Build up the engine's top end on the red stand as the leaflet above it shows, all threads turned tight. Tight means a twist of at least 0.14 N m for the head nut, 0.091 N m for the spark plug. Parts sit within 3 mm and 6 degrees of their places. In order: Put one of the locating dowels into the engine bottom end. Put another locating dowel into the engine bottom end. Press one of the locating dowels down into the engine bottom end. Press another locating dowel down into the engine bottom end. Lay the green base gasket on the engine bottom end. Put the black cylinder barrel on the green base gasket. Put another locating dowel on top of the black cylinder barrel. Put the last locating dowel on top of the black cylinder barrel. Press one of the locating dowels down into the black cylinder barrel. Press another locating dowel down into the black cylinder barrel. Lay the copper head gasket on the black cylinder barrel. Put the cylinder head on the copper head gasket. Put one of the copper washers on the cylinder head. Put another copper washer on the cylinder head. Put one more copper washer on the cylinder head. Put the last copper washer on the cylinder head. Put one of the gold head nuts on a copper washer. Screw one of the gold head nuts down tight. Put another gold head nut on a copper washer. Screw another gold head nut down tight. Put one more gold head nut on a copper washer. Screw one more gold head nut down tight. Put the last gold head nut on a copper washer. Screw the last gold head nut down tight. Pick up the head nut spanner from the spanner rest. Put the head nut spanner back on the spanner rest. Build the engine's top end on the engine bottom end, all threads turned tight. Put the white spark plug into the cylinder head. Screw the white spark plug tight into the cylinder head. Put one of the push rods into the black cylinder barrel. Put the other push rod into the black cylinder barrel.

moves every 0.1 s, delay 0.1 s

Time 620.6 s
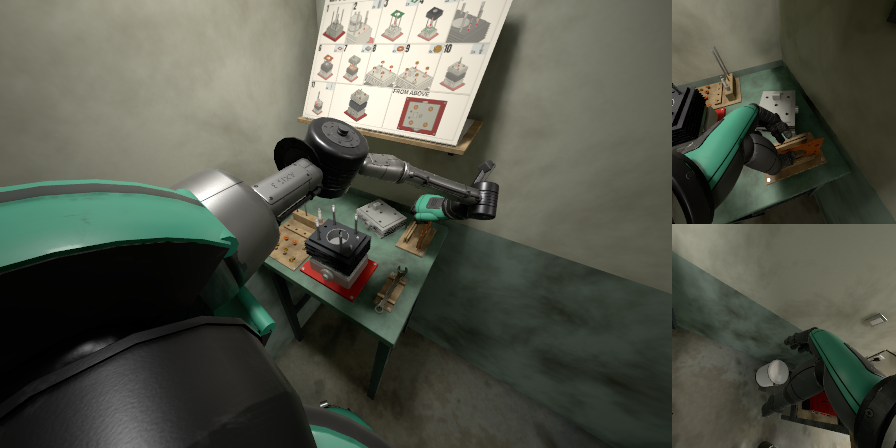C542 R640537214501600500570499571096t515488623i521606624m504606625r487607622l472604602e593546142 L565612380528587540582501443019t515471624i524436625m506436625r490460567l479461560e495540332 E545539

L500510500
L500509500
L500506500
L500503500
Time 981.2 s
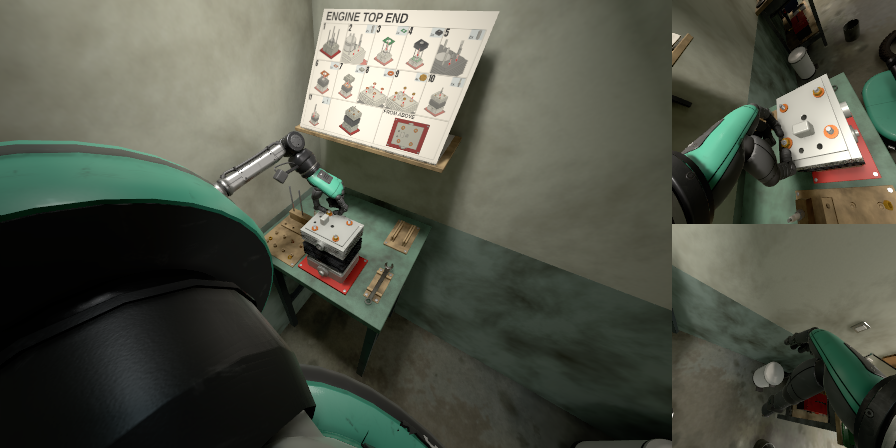C545 R644537223501600500568499573096t515488623i521606624m504606625r487607622l472604602e601550154 L493615373499600500405500531010t518471606i518435607m506457574r490460566l478461559e422572319 E543545

L500500500
hold
hold
L499500500500490500500
L499500500500478500500e490508485
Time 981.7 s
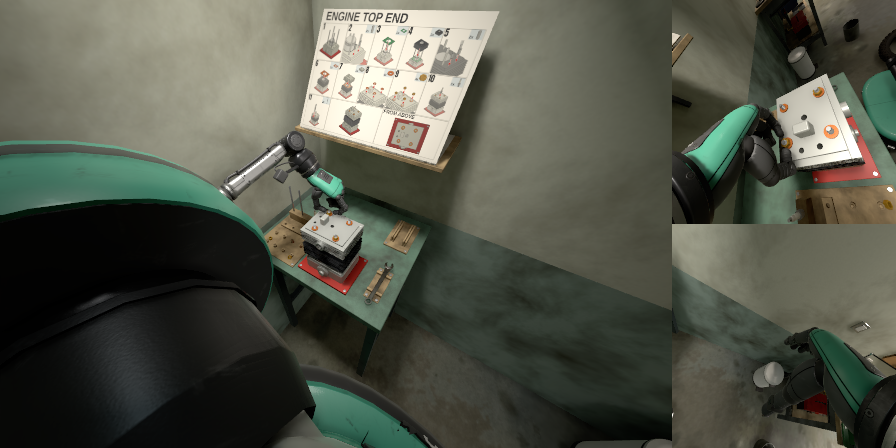C545 R644537223501600500568499573096t515488623i521606624m504606625r487607622l472604602e601550154 L493615373499600500405499531010t518471606i518435607m506457574r490460566l478461559e424576317 E543545

L498500500500465500500
L498499500500456500500
L498499499500451500500e486514469
L498499499500451500500
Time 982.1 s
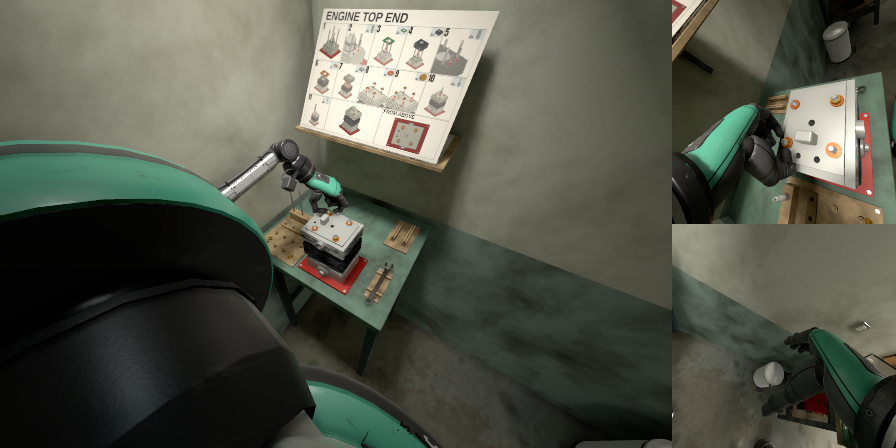C545 R644537223501600500568499573096t515488623i521606624m504606625r487607622l472604602e601550154 L493615373499600499401499487010t518471606i518435607m506457574r490460566l478461559e418579309 E543545

L499500499500459500500
L500499500501469500500t500497500i500502500
L500500500501483500500t500495500i500504500
L500500500500494500500i500504500
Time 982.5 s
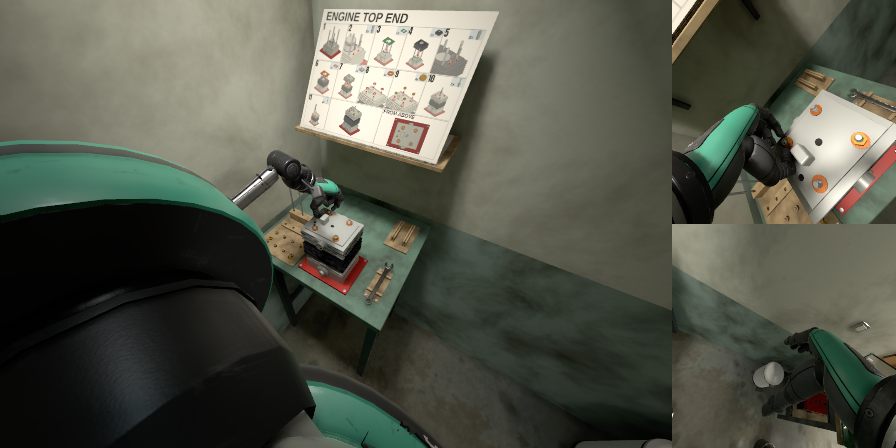C545 R644537223501600500568499573096t515488623i521606624m504606625r487607622l472604602e601550154 L492615373499600499425499434009t518470606i518435607m506457574r490460566l478461559e417585300 E543545

Li501505500
Lt500503500i501505500
Li501505500
Lt500501500i500501500
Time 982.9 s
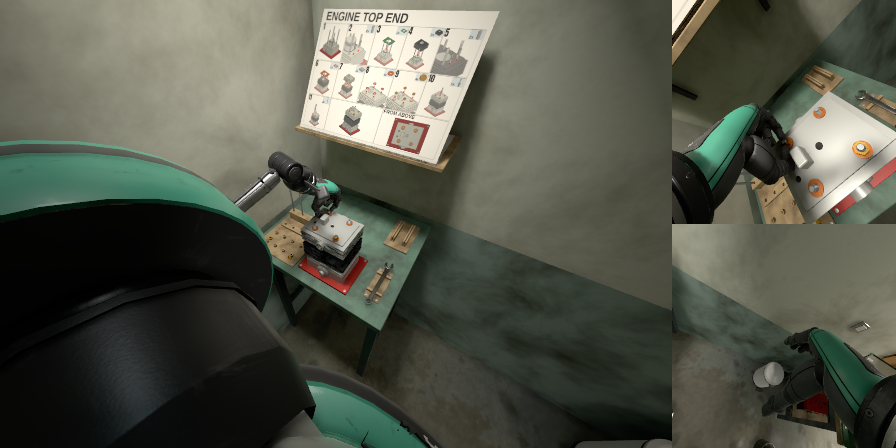C545 R644537223501600500568499573096t515488623i521606624m504606625r487607622l472604602e601550154 L492615373499600499428499430003t518467606i518441608m506457574r490460566l478461559e417585299 E543545

Lt500497499i500502498m500500498r500500498l501500499
Lt500494498i500503497m500500497r500500497l501500497
Lt500496498m500500497r500500497
L500500500500501500500t500497499i500503499m500500497r500500497l500500498
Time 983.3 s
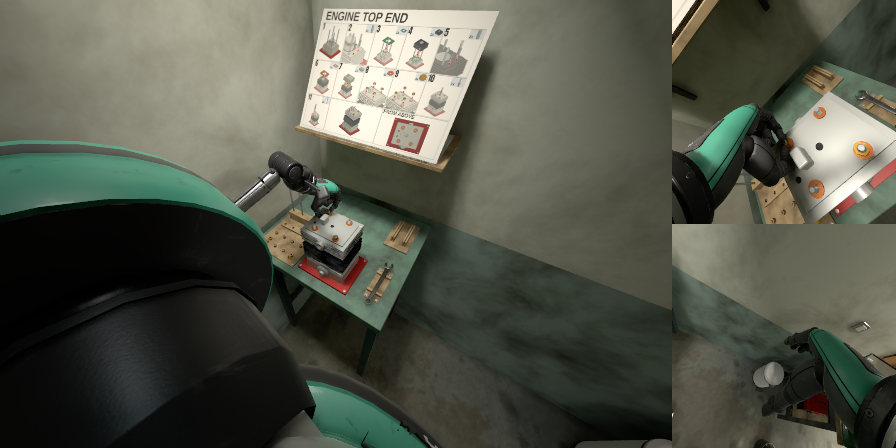C545 R644537223501600500568499573096t515488623i521606624m504606625r487607622l472604602e601550154 L492615373499600499428499430002t517467606i518442607m507457572r490460564l479460558e417585299 E543545

L500500500500510500500i501504499m500500497r500500497l500500498
L501500500500522500500m500500497r500500497l500500498
L501500500500536500500m500500497r500500497l500499498
L502501500500546500500e504484525
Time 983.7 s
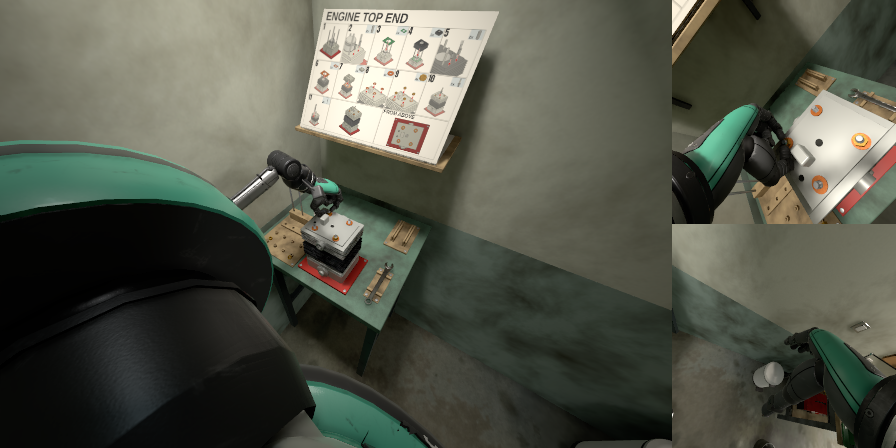C545 R644537223501600500568499573096t515488623i521606624m504606625r487607622l472604602e601550154 L492615373499600500419499442002t517466606i519442608m507457568r490460561l479460555e416583301 E543545

L502501500500551500500t501497499i501505497m500500497r500499498l500499498
L502500500500553500500i501506497l500499498
L502500499500553500500t501496499m500499498r500499498l500499498
L502500499500553500500t501496498m500499498
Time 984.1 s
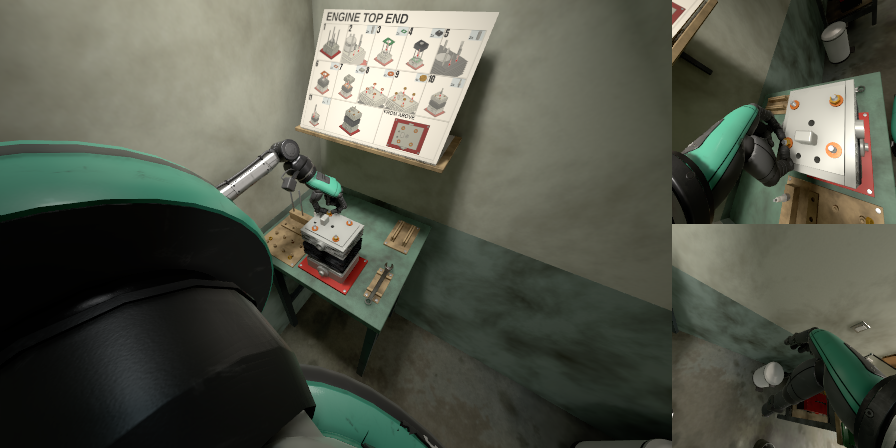C545 R644537223501600500568499573096t515488623i521606624m504606625r487607622l472604602e601550154 L493615373498600500400499506002t517466606i519442608m507457565r490459558l478459552e420577313 E543545

L502500499500553499500i501507496r499499499
L502500498500551499500m500499499
L501500498500543500500r500499499e529487522
L501500499500532500500e518484517
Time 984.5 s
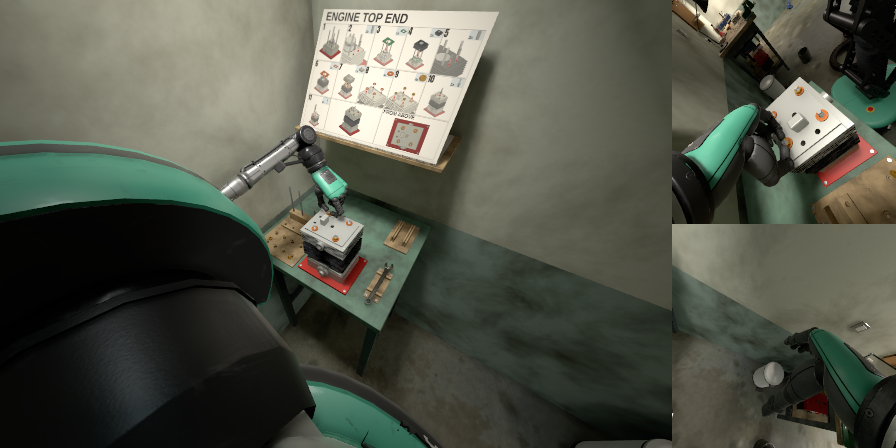C545 R644537223501600500568499573096t515488623i521606624m504606625r487607622l472604602e601550154 L494615373500600500431500572002t518466606i518442608m507455563r490458557l478458551e434572326 E543545

L500500499500517500500
hold
hold
hold
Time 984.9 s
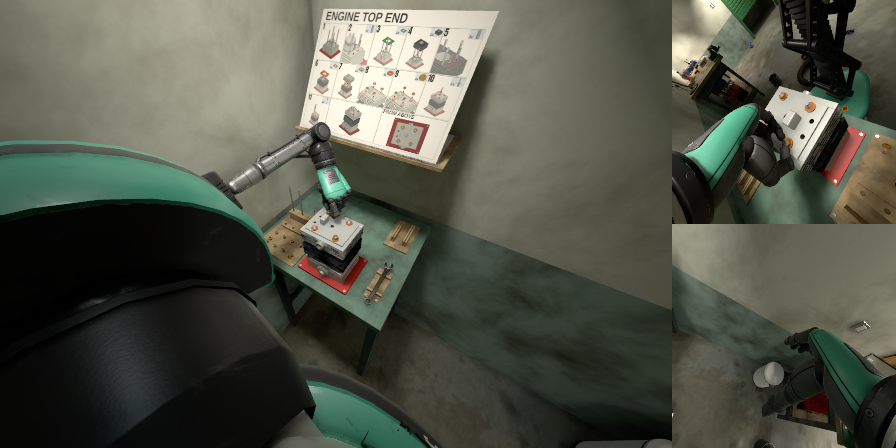C545 R644537223501600500568499573096t515488623i521606624m504606625r487607622l472604602e601550154 L494615372500600500455500589002t518466606i518442608m507455563r490458556l478458551e438568330 E543545

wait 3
Lt500498499i500503498
Lt501500500i500501500
Lt500501500i500499500
Lt500502500i500498500
Lt500503501i500497500
Lt500504501
Lt500504500i499497500
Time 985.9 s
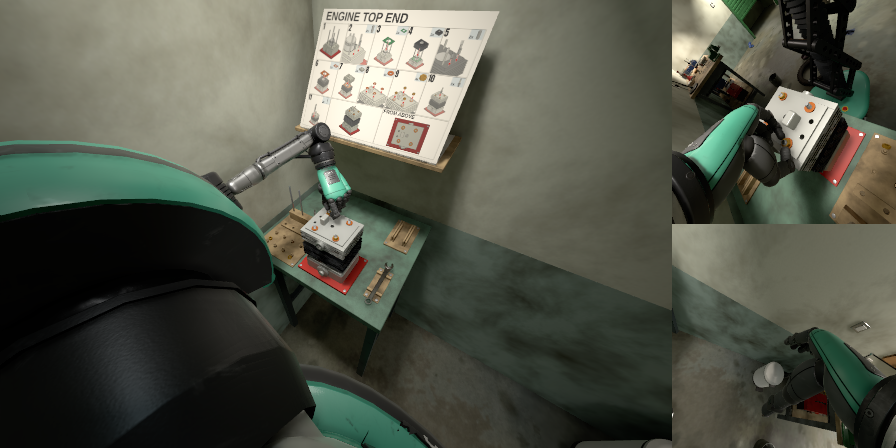C545 R644537223501600500568499573096t515488623i521606624m504606625r487607622l472604602e601550154 L494615372500600499454500589007t517469606i518439608m507455563r490458556l478458551e439568330 E543545

Lt500501500i499497500m500501505r500502503l500500502
Lm500502507r500502506l501502505
Lm500502508r500500505l500501503
Li500499500m500500506r500500503l501502503
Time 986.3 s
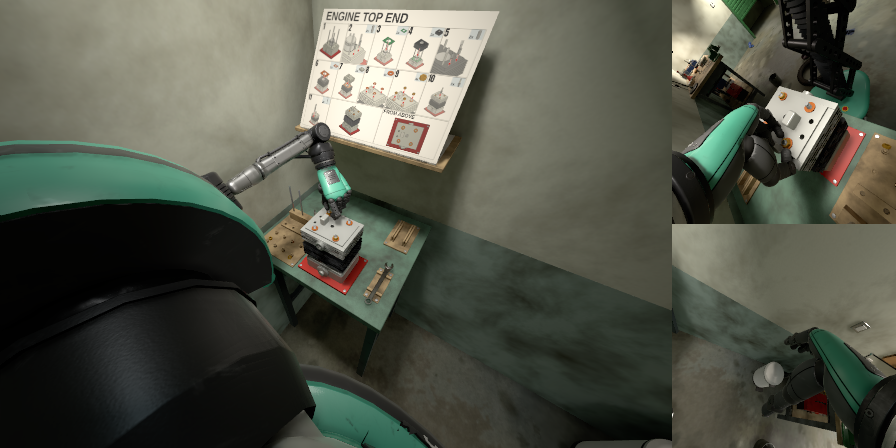C545 R644537223501600500568499573096t515488623i521606624m504606625r487607622l472604602e601550154 L494615372500600500454500589009t517471606i518436608m507457569r490460560l478460555e439568330 E543545

Lr500500502l501502503
Lm500499502r500500502
Lr500500502l500500502
Lr500500502
L500499500500496500500r500500502l500500501
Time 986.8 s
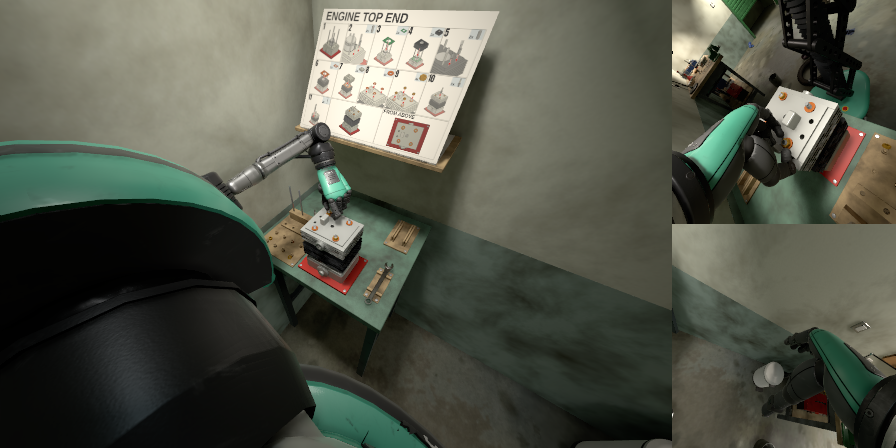C545 R644537223501600500568499573096t515488623i521606624m504606625r487607622l472604602e601550154 L494615372500600500454500589010t518470606i518435608m507456573r490459564l479462558e439568330 E543545

L499499501500489500500l500500501
L499500501500480500500
L498500501500471500500
L498500501500466500500
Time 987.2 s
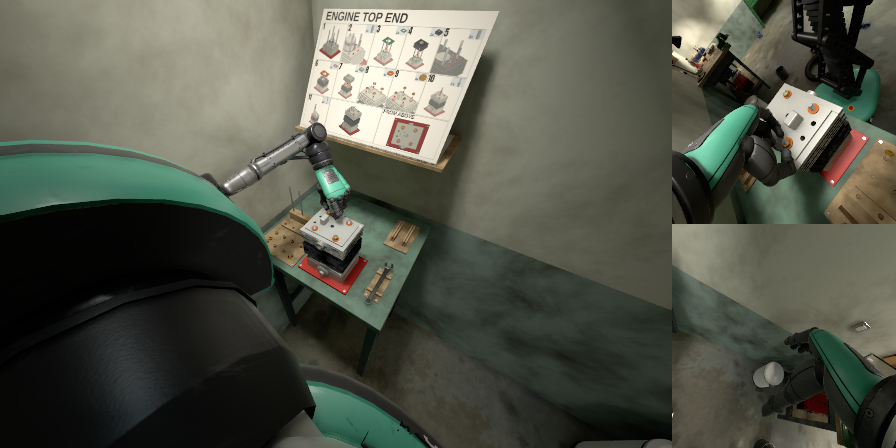C545 R644537223501600500568499573096t515488623i521606624m504606625r487607622l472604602e601550154 L494615373499600500442500581010t518470606i518435608m507456574r490460566l479461559e435568329 E543545

L498500501500464500500
L499500501500467500500
L500499500500474499500e474490488
L500499500500483499500
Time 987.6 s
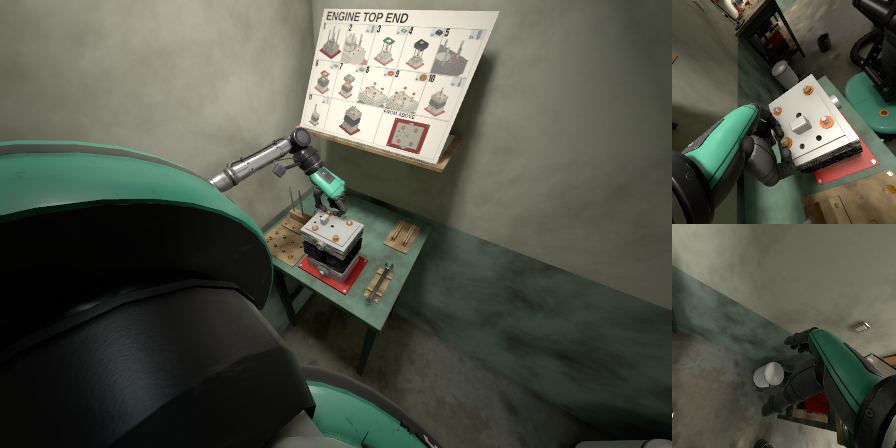C545 R644537223501600500568499573096t515488623i521606624m504606625r487607622l472604602e601550154 L494615373499600499411499545010t518470606i518435608m507456574r490459566l479461559e423567323 E543545

hold
hold
L500500501
hold
